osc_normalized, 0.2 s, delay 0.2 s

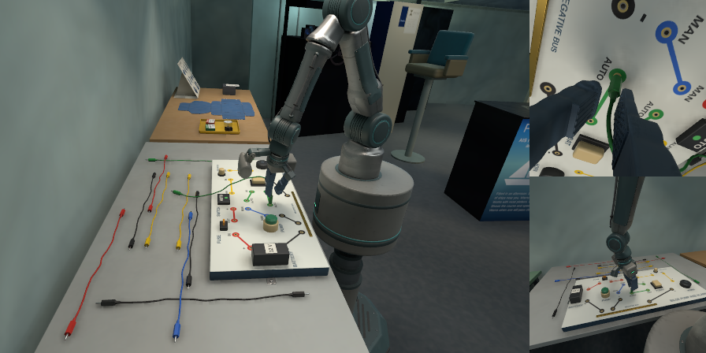R 328 204 85, 15 -22 -96, 85 52 1, 18. Base. Camera 164 1193 629, 17 -88 -44, -97 -22 7

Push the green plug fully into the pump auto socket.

[0.000, 0.000, 0.000, 0.000, 0.000, 0.000, 1.00, 0.000, 0.000, 0.000]
